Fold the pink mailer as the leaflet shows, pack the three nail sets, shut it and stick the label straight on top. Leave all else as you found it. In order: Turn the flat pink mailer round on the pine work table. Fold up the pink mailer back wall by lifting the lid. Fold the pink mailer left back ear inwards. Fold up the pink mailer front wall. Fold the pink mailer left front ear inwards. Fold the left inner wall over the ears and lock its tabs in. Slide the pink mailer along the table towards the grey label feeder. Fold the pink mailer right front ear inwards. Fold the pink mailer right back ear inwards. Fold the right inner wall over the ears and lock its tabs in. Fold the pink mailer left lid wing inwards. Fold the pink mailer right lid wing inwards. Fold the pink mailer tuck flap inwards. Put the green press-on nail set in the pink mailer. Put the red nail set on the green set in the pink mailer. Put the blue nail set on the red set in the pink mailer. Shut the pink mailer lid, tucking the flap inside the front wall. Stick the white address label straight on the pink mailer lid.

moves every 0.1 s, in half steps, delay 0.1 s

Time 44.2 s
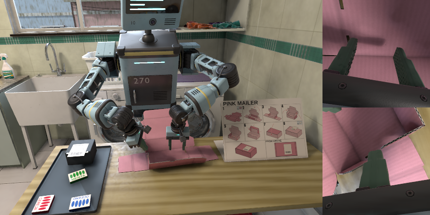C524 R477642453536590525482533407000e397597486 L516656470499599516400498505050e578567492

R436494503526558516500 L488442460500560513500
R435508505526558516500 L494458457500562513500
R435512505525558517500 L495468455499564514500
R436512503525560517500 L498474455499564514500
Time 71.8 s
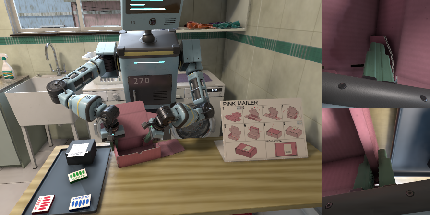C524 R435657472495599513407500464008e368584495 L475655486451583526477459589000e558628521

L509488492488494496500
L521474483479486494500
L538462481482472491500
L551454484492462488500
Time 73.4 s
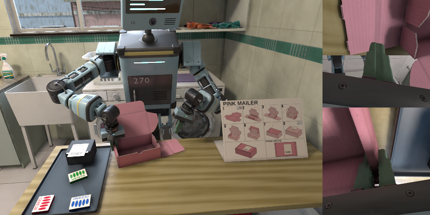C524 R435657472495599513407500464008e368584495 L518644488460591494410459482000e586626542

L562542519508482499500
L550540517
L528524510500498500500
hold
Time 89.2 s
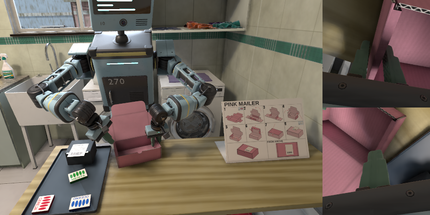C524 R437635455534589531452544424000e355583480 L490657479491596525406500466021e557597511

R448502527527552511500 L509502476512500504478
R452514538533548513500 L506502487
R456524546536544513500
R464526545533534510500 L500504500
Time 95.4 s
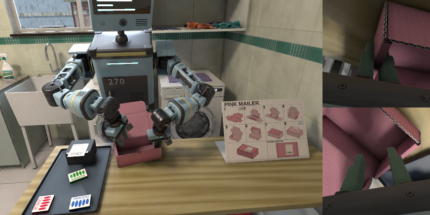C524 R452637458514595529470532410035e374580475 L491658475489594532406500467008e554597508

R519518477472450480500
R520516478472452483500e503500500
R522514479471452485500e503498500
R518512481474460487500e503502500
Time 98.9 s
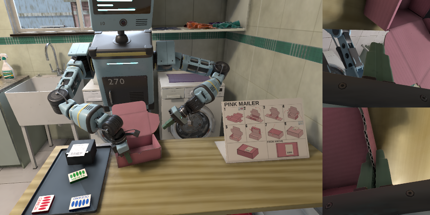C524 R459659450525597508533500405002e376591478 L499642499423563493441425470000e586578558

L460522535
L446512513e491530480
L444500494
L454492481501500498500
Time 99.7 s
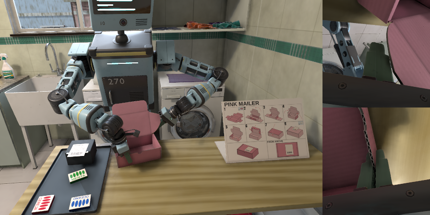C524 R459659450525597509532500405002e377591479 L488644501424566498438428469000e584586552

L515466443531514474500
L488464442538516469500
L461464456539518467500
L443468478536518467500
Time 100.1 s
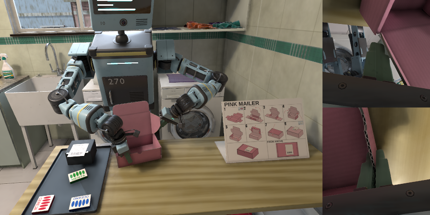C524 R459659450525596509532501405002e377591479 L491637490438575520424447462000e577590535

L434478499531516471500
L434492519524512476500
L441508532516508482500e449510449
L455520538512506489500e467512471
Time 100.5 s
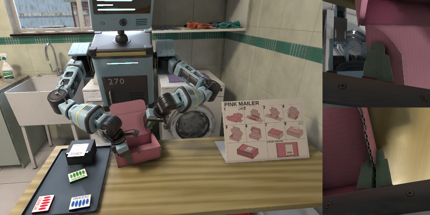C524 R458659450525596510534501406002e376591479 L479633490458579545411475462000e561594513

L470524538506502492500
L482524529504500495500
L492516517
hold
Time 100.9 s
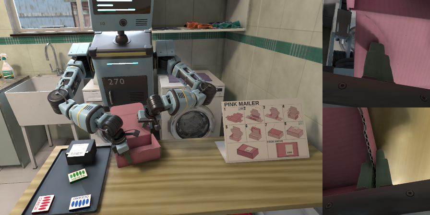C524 R458659450524597509534500406002e376591478 L472637497465579551409484463000e556596509

hold
hold
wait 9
L500500497
L502492478
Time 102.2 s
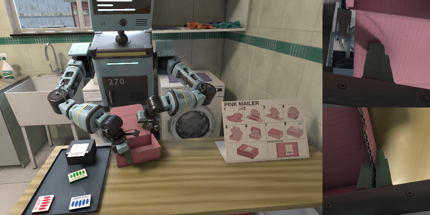C524 R458659450524597509534500406002e376591478 L472638498465579551409484463000e556597510

L508480455500502500500
R503502500 L515470433500508500500
R500496500500504500500 L520466417500514500500
R500494497500508500500 L525468410498522499500
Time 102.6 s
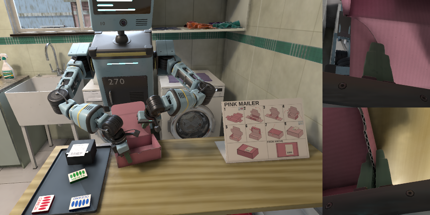C524 R459659450524597509533500406002e376591478 L474633487467579552407483467000e554594506

R498496493500512500500 L528474413498528499500
R493500489500514500500 L526480426500526500500e459454455
R491500485500518500500e493494499 L520486442500522500500e469446462
R491500485502522501500e494492498 L513492467e482464478
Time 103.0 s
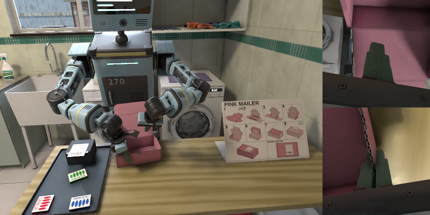C524 R458658448525597506524499403002e375591478 L479627470477579557403483484000e545587496

R493500487503522500500
R493502489501516498500
R495498491500512500500
R498504496
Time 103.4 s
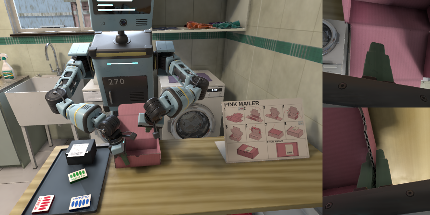C524 R456658445526597502510500401002e374590478 L480627467479579558402483487000e542583493

R498510499
R500510500
R499506502500502500500
hold
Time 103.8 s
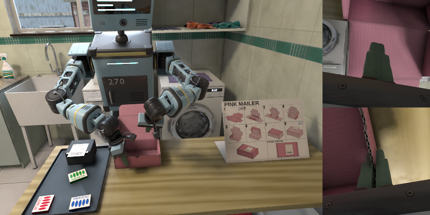C524 R456659445526597502508500400002e374590478 L480627467479579558402483487000e542582493

hold
L498486503493512502540
L494468508485526506540e505468494
L490452513477538510540e507450491
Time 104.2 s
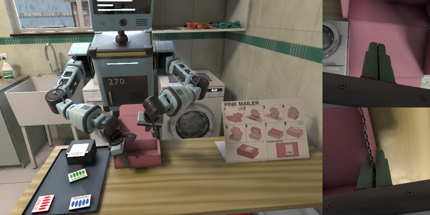C524 R456659445526597502508500400002e374590478 L480625468481581556402481493007e543582493

L489444514474546510540e506452492
L486438514471550510537e503446492
L485436516470552512500e505440494
L485434516469552514500e505446497
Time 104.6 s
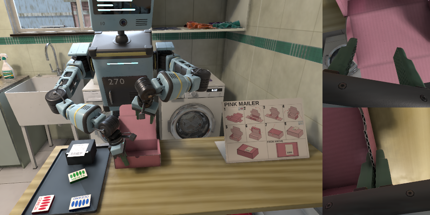C524 R456659445526597502508500400002e374590478 L477612471492590543408477531065e544571492

L484438518472552513500e503460500
L483444522470550512500
L482456529470550512500
L483474540470552512500
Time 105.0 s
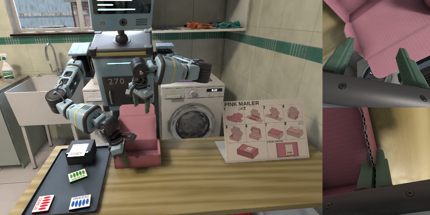C524 R456659445526597501507500400002e374590479 L473600476496597524429481568066e545561491

L483486550470552512500
L482496558472552513500
L482498558472552513500
L482502555473548512500
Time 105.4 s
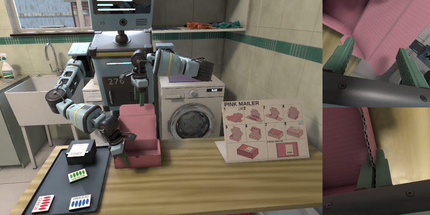C524 R456659445526597501507499400002e374590478 L469597487492600503462494593066e548560493

L484508549476544511500
L488524534481534508500e511512506
L492540517488522506500e511520506
L497554500495510503500
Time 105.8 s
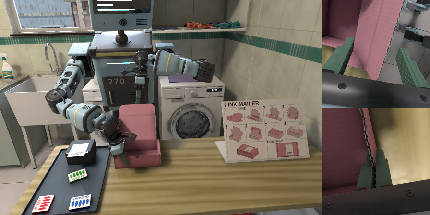C524 R456659445526597501507499400002e374590478 L466601496485598489491509599066e550562494

L502560488
L504554485
L502542488500500500460
L501522493500500500460
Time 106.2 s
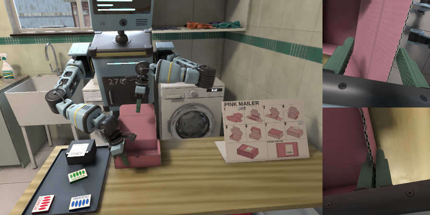C524 R456659445526597501507500400002e374590478 L467612494483598489493510599066e552569496

L500506497500500500460
L500500500500500500460
L500500500500500500468
hold
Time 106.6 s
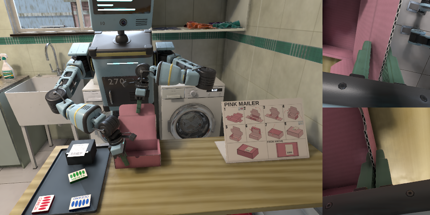C524 R456659445526597501507500400002e374590478 L467614493483598488493511599011e552571496

hold
hold
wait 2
L502502501504500501500
L500504503516500502500
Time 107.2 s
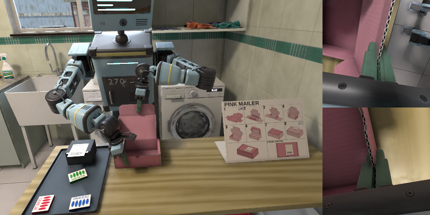C524 R456659445526597502507500400002e374590478 L467614493483598487493511599002e552571496

L499508504532500505500
L497514508548500510500
L494522513558498518500
L494526518563494524500
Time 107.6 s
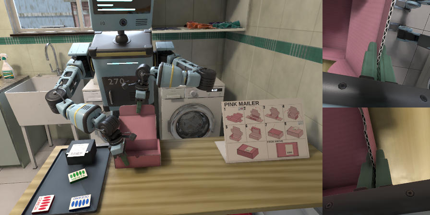C524 R456659445526597502507500400002e374590478 L467615494482598508493491599002e552573497

L491528518562490529500
L489528514562486531500
L487528513562482534500
L488528511562478531500
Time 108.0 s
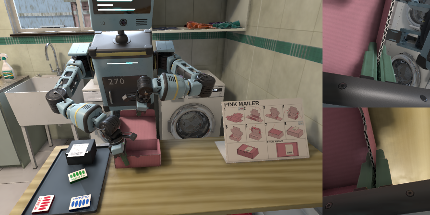C524 R456658445525597501508499400002e374590478 L466620499474583550493447585002e551583499

L490530510559474529500
L491528508550474524500e513552536
L493522505538476520500
L496512502520480516500
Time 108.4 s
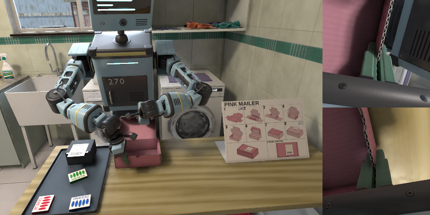C524 R457659445525597502510499400002e375590478 L465626502462552577495416555002e549594502

L497506498508482512500
hold
L498500493500484510500
L500490484491488505500
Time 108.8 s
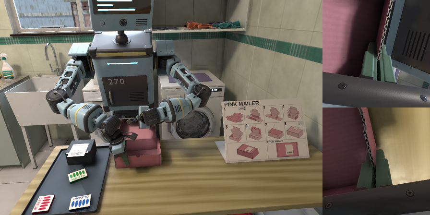C524 R457659445525597502510499400002e375590478 L464628502460544580496411546002e548597503

L504476472482494504500
L506466464476500499500
L508462458471506495500
L507464459471508492500
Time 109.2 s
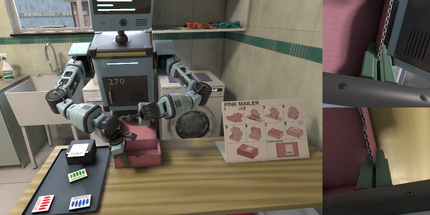C524 R456659445526597502508499400002e374591478 L465623498462553576495417555002e548592501

L505470468477510490500
R500508503502498501500 L504482482486510492500
R500508503
hold
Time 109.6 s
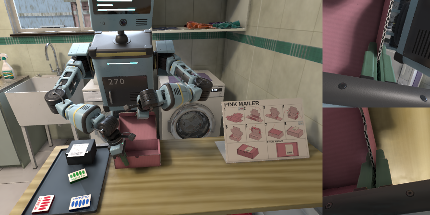C524 R456659445528596501506500400002e373591479 L466616491466566567495427569002e548585498

hold
R500500500500500500500
hold
hold
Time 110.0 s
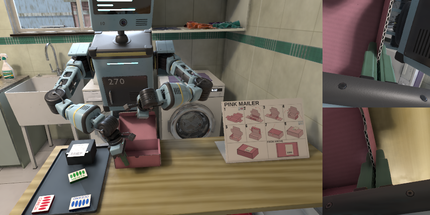C524 R456659445528596501506500400002e373591479 L466616492467566567495428569002e548585497

hold
R500500500500500500500
hold
L500502500
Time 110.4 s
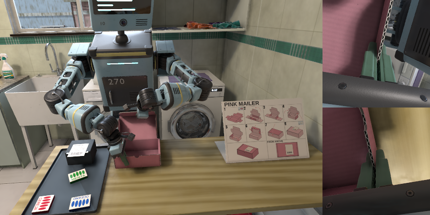C524 R456659445529596501505500400002e372591479 L466616492468566568495428569002e547585497

hold
R500500500500498500528 L501502498501502498538
hold
hold
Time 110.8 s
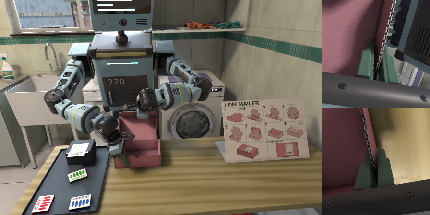C524 R456659445529596501505500400013e372591479 L466616491468566568495427568016e547585497

hold
hold
R500482503501496506500 L502492491
R503452505501496508500 L501476476
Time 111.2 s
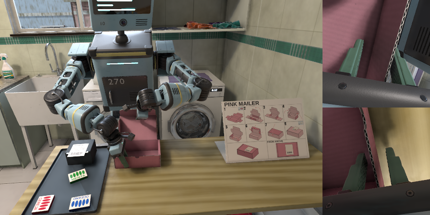C524 R456658445529596501506500400030e372591479 L466616491469566568495427568040e547585497

R495422503502504507500 L505460458
R472406496505514507500 L508452448
R440412483513528510500 L521454451
R409434473519542515540e453452495 L538460461
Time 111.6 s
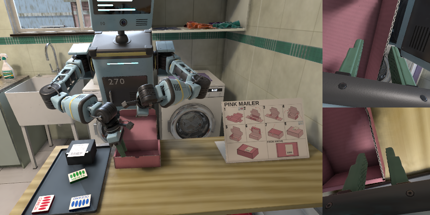C524 R452641444523597502499502400030e370583476 L468607482469566568495427568040e544581494

R391464470519552521540 L561474477
R388486467518558522540 L581484495e553470524
R394514467514560524540 L590492505e564466533
R401534464510560526530 L592494507498500499500e559476539
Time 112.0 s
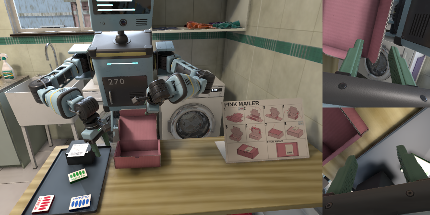C524 R429635438511599508459512409069e360576476 L482602479469566568495427569040e550576496

R406548467507558526500 L587506506491500498500e556478542
R411554468506558525500 L582522503481500498500e557474548
R422552473505552522500 L573544502468500498500e559484554
R437538476504542518500 L562560499454500497500
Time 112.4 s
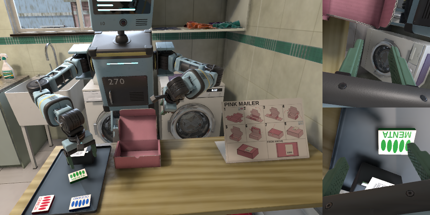C524 R410645430497599512423505436092e356577478 L500605480469573561494435575040e563570505

R460528486503528512500 L555574498445500495500
L552576495440500496500
R497502500 L551578494440500496500
L551576494440498496500
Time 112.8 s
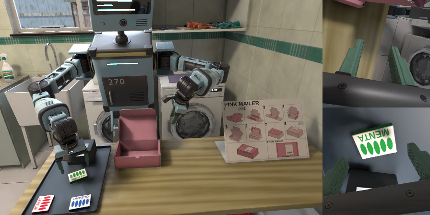C524 R403649428493599514413501450092e357579478 L512621479472592527493470595040e575571521

L543564494447498496500
L535550495457500496500
L521532496473500499500
L510514497487500500500
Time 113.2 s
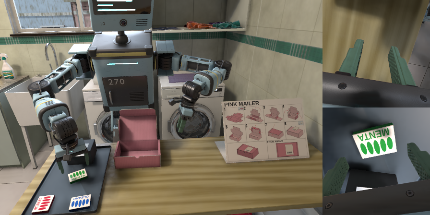C524 R403649428492599514413500450092e357579478 L521634478475597492492506600040e584571539

hold
L500500500
R500500500499500502497
R502508501499500502496
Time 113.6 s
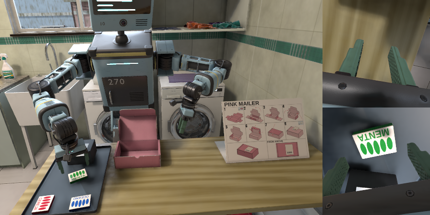C524 R403649428492599514414500450092e357579478 L522634478475596489492509599040e585571542

R500522503
R496536505500498500500
R496542505
R496540505
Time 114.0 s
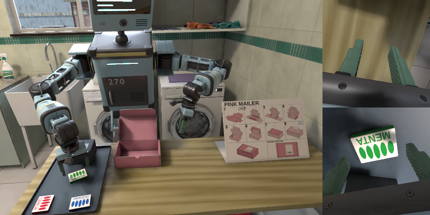C524 R402654429492599513414500449088e357581478 L522634478475596489492509599040e585571542

R498536506
R498530503
R498522503
R499514502
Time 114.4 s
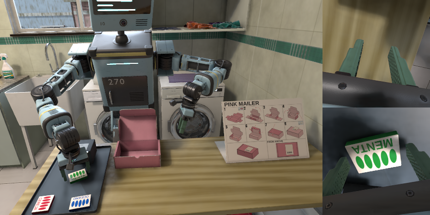C524 R402661429492599513414500449088e358585479 L522634478475596489492509599040e585571542

hold
hold
R502498501500498500497
R502498501500498500496
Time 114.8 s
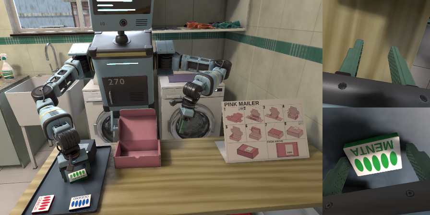C524 R402663430492599513414500449088e358586479 L522634478475596489492509599040e585571542

R500500500500500500500
R498500499500502500497
R500500500
R500500500500500500497
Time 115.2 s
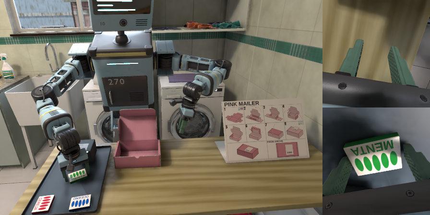C524 R402663430492599513414500449081e358586479 L522634478475596490492509599040e585571542

hold
R500500500500500500497
hold
R500500500500500500497
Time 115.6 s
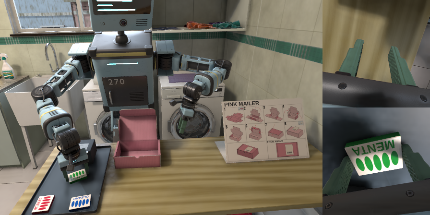C524 R402662430492599513414500449074e358586479 L522634478475596490492509599040e585571542

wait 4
R498476499e492480497
R495448496
R492420494
R490410497
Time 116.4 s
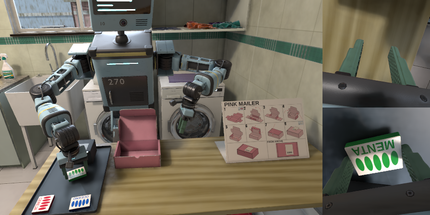C524 R401657429492599513414499449073e356583479 L522634477475596489492509599040e585571542

R489400494
R492402497
R512424507501510498500e494462495
R535456520503520500500e504476495
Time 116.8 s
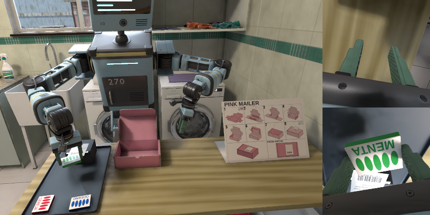C524 R399637428492599513414499449073e352574478 L522634478475596490492509599040e585571542

R567500541503534500500e521504493
R595534555502546501500e533526493
R610546561502550501500e546534493
R614546560502544501500e555536492
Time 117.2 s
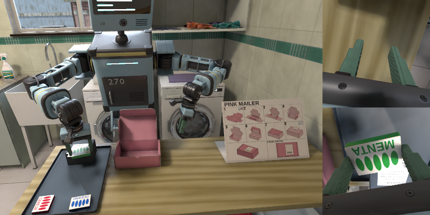C524 R412635436495599515404500471073e355573477 L522634478475596489492509599040e585571542

R612526548500532500500e566524491
R610510539500520500500e573514492
R606492531e580502492
R603490528e583500495
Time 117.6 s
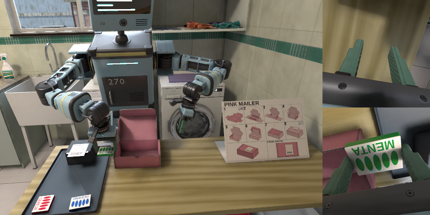C524 R436641447499599515400499495073e369579475 L522634478475596489492509599040e585571542

R598488531e578498498
R588496537e572502503
R573508543e558508508
R562522544501500498500e548514510
